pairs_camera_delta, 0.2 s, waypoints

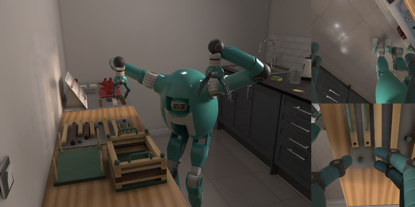R -228 -45 1823, 2 95 32, -98 9 -20, 33, tips 0 -25 145, 12 25 147, -12 25 147. L 286 -43 1356, 1 95 31, -87 -14 47, 126, tips 0 75 145, 12 -74 147, -12 -74 147. Base. Camera 1552, -2 -95 -31

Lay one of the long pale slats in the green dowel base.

R: position x=+0 y=+0 z=+0 rotation rx=-0.1 ry=+0.0 rz=+0.0 grip=+1 thumb thumb_x=+0 thumb_y=+0 thumb_z=+0 index index_x=+0 index_y=+0 index_z=-1 middle middle_x=+0 middle_y=+0 middle_z=-1 | L: position x=+0 y=+0 z=+0 rotation rx=+0.0 ry=+0.0 rz=-0.1 | base forward=+1 left=-2 turn_left=+1.5
